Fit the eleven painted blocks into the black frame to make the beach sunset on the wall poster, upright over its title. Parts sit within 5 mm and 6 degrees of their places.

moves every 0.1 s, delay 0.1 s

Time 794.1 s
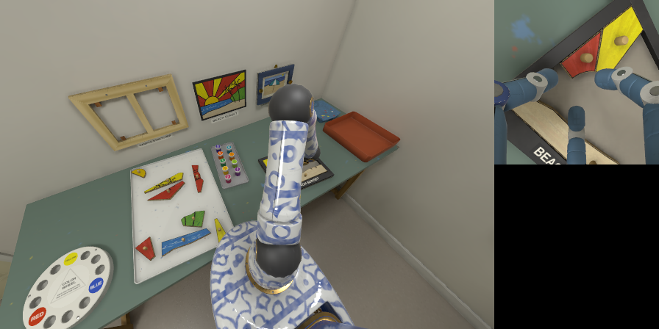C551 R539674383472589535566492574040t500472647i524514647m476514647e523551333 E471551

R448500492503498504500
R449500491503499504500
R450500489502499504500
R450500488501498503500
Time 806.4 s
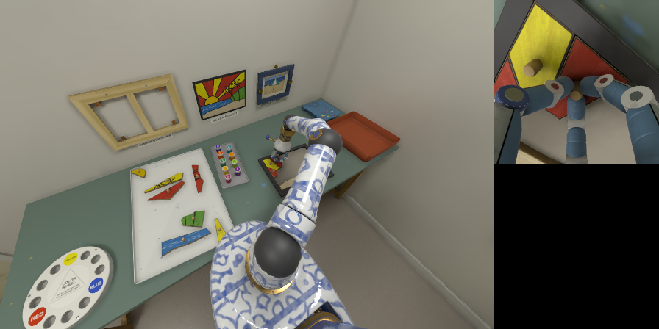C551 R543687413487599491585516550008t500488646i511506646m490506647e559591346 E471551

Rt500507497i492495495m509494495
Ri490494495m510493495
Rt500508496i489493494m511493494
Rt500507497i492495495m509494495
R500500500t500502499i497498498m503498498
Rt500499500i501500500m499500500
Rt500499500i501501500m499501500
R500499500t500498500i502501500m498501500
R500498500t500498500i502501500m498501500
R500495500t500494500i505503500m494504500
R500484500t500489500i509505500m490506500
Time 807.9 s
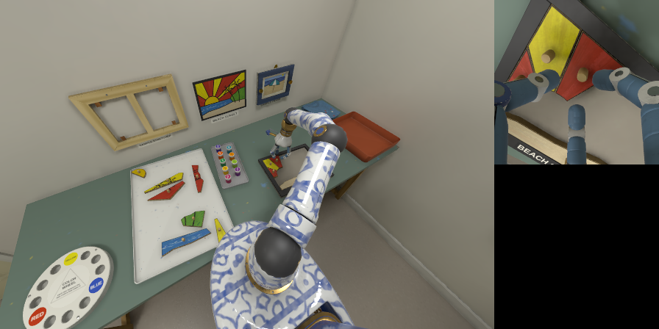C551 R542677412487599491585515551038t500473647i523513646m477513647e559585343 E471551

R479495473498495503500
R474499465498494503500
R470499461498493503500
R468499458497493504500e504482487
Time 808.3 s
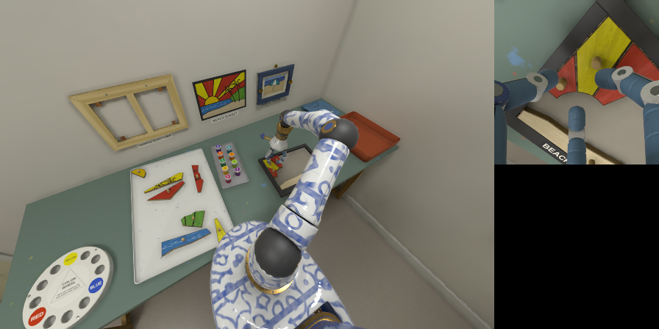C551 R533674400485598488580519557040t500472647i524514646m476514647e560577338 E471551

R469500458496493504500e504486488
R469500458497493504500e501487490
R469500458497493504500e499488491
R468499458496493504500e498489493
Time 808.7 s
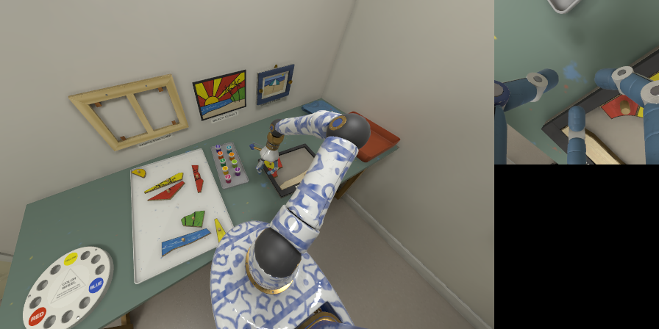C551 R519674381482597483572525564040t500472647i524514646m476514647e561569332 E471551

R468500459496493503500e496491495
R468500459496493503500e495492497
R469499458496493503500e495492498
R469499458497493504500e494494499
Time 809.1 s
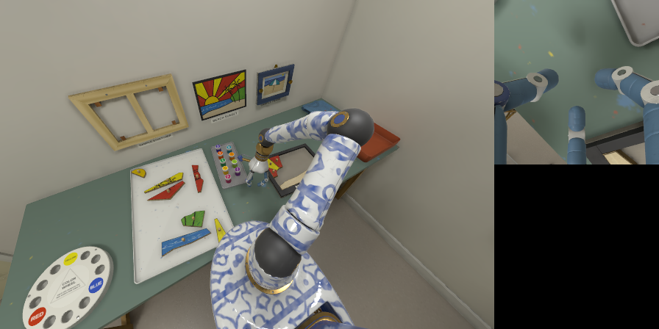C551 R505674363480595476564531570040t500472647i524514646m476514647e559564330 E471551

R469500459497493504500e492495501
R468500459496493503500e490497504
R468500459496493503500e488498506
R468500459496493503500e486499508
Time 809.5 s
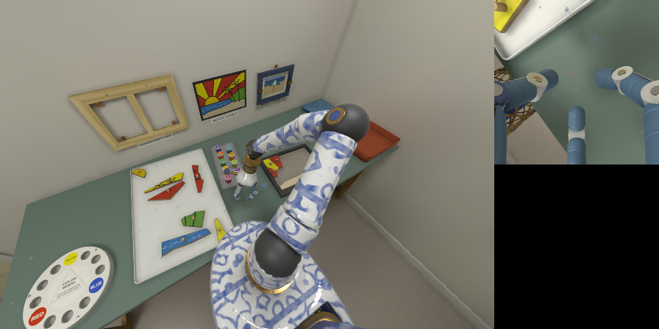C551 R492674344479593470555537575040t500472647i524514646m476514647e555561330 E471551

R469500459496493503500e484500509
R469500459496493503500e482501511
R470500460496493502500e480502512
R472502463496494502500e478505514
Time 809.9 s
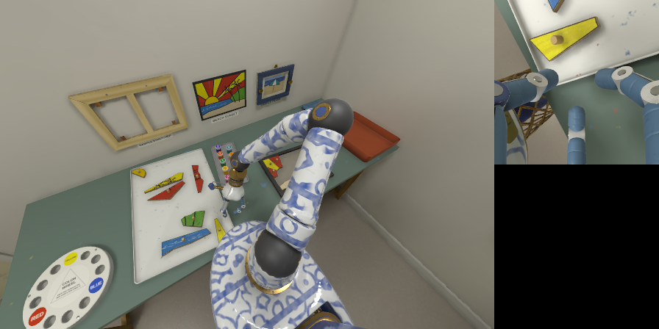C551 R478674326480591463545542578040t500472647i524514646m476514647e548560334 E471551

R476507469497495502500e479508515
R485515480498497502500e481511516
R493520490499498501500e485514515
R498516496e491511511
